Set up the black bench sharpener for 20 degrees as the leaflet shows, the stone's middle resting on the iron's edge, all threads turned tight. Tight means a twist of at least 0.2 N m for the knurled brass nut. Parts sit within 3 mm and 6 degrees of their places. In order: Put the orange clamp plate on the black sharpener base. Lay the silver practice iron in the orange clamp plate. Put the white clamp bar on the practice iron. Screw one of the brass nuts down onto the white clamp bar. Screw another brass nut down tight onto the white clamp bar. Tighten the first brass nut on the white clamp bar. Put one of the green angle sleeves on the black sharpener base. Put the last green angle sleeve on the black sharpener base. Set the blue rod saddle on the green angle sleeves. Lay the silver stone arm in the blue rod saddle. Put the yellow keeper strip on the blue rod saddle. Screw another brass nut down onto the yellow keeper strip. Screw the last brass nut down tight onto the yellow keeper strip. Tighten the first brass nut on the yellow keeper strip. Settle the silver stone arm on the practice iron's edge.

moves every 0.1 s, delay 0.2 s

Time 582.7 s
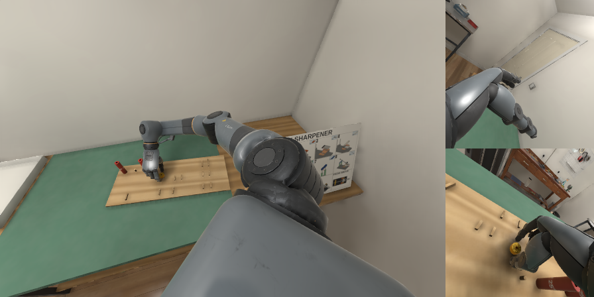C547 R425654344500600500497500400023t517519624i526573625m506544574r487540566e498579341 L373534227472502596595489528096t517513622i529394623m506393625r482393621e449553113 E443548

Rt500505500i499495500
hold
Ri499495500
Rt500504500i499494500
Rt500504500i499495500
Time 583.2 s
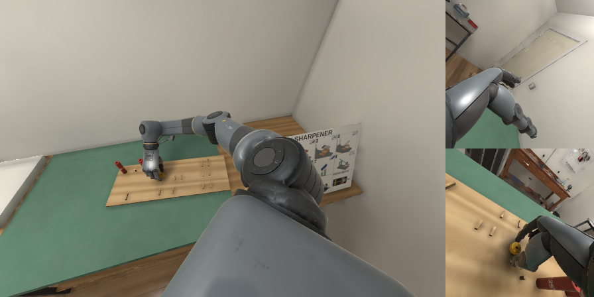C547 R425654344500600500497500400018t517523624i526570625m506544574r487540566e498579341 L373534227472502596595489528096t517513622i529394623m506393625r482393621e449553113 E443548

Rt500504500i499494500
Rt500501500i500499500
Rt501504499i500494498
Rt501509498i499490497m500500497r500500498
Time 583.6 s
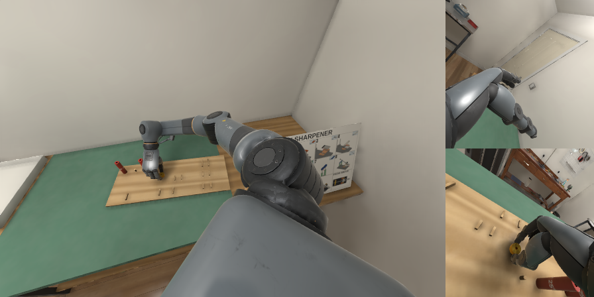C547 R425654344500600500497500400012t516526624i525565625m506544574r487540566e498579341 L373534227472502596595489528096t517513622i529394623m506393625r482393621e449553113 E443548

Rt502513496i499487495r500500497
Ri499488496m500500497
Rt502513497i499487496m500500497r500500497
Rm500500497r500500497
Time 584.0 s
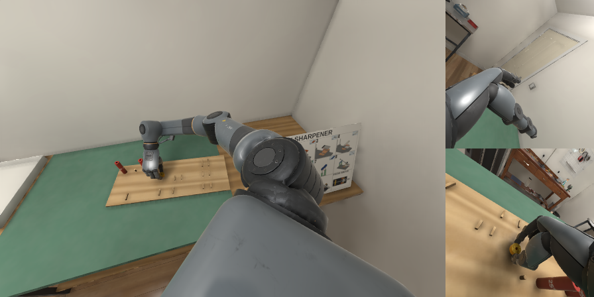C547 R425654344500600500497500400010t516527623i525563625m506544572r487540565e498579341 L373534227472502596595489528096t517513622i529394623m506393625r482393621e449553113 E443548

Rt503513497m500500497
Rm500500497r500500497
hold
R500498500m500500497r500501497
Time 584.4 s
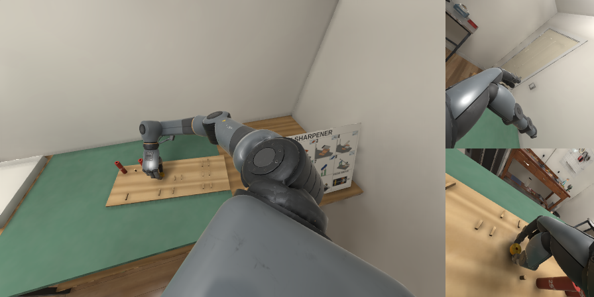C547 R425654344500600500497500400010t515527623i525563625m506544569r487540561e498579341 L373534227472502596595489528096t517513622i529394623m506393625r482393621e449553113 E443548

R502492500501499500500
R505484500502498501500
R511480501503497503500t504513497m500501498r500501499
R518479502506494505500
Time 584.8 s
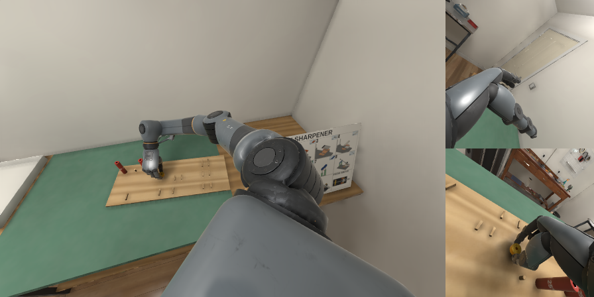C547 R426653344500600501498501400010t515527623i525563625m506544565r487541558e499578342 L373534227472502596595489528096t517513622i529394623m506393625r482393621e449553113 E443548

R525480504508491506500
R530481504510490507500r500501499
R532483504511489507500
R532484504512488506500
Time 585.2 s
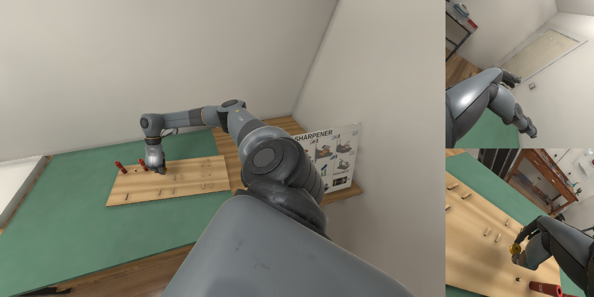C547 R433644346492599509506510401010t516527623i525563625m506545564r487542557e511571348 L373534227472502596595489528096t517513622i529394623m506393625r482393621e449553113 E443548

R532485504513489506500
R531485505513489506500
R533485505513489505500
R533486505513490504500
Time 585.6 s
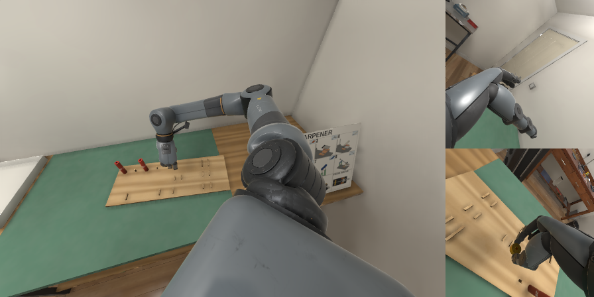C547 R446637349479594526521530407010t516527623i525563625m506545564r486542556e530561351 L373534227472502596595489528096t517513622i529394623m506393625r482393621e449553113 E443548

R536487506513489501500
R538488506513488498500
R540490507512489494500
R540493508510489491500
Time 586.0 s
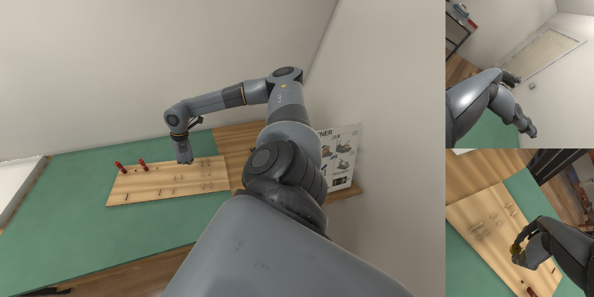C547 R461630352467586540533550420010t516527623i525563625m506545564r486542556e545548349 L373534227472502596595489528096t517513622i529394623m506393625r482393621e449553113 E443548

R539496508508489488500
R539497508507490486500
R538497508507491486500
R538497508506491486500
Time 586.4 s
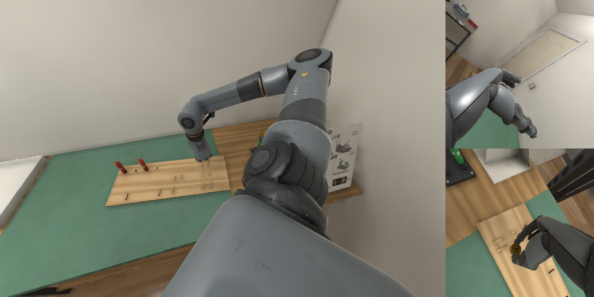C547 R478627356469582548552557436010t516527623i525563625m506545563r486542556e554537344 L373534227472502596595489528096t517513622i529394623m506393625r482393621e449553113 E443548

R538498508505490485500
R538498508505490485500
R538497509504490485500
R539497509503490485500
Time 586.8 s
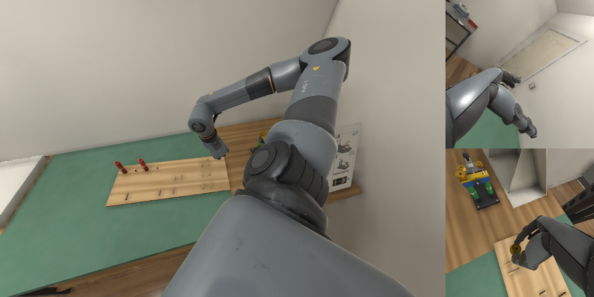C547 R496626360479583552572549451010t516527623i525563625m506545563r486542556e559532340 L373534227472502596595489528096t517513622i529394623m506393625r482393621e449553113 E443548

R539496509500489486500
R539494509496489487500
R538492509493489488500
R535492508490489490500e510484483
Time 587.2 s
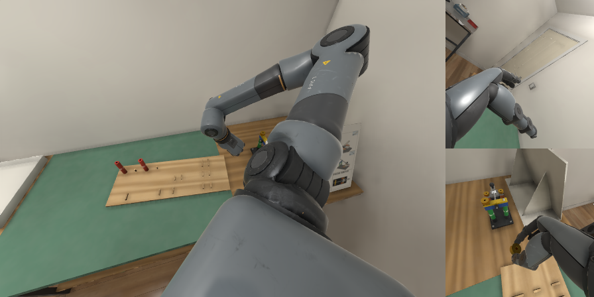C547 R513624364489584553588533466010t516527623i525563625m506545563r486542556e562526336 L373534227472502596595489528096t517513622i529394623m506393625r482393621e449553113 E443548

R532492508488489493500
R531491509487489494500
R532491509487489494500
R530491509487489494500
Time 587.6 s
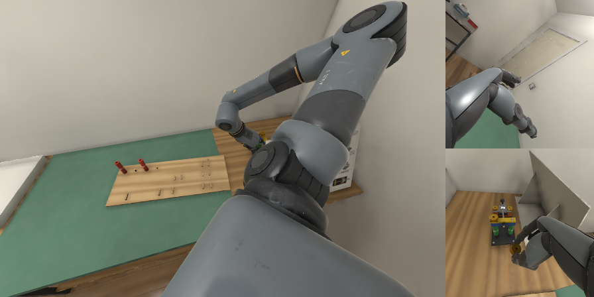C547 R529621368494592539597515479010t516527623i525563625m506545563r486542556e567518328 L373534227472502596595489528096t517513622i529394623m506393625r482393621e449553113 E443548

R530492509487489495500t505513497
R530493509487489496500
R528495508487490497500
R523498506489491498500
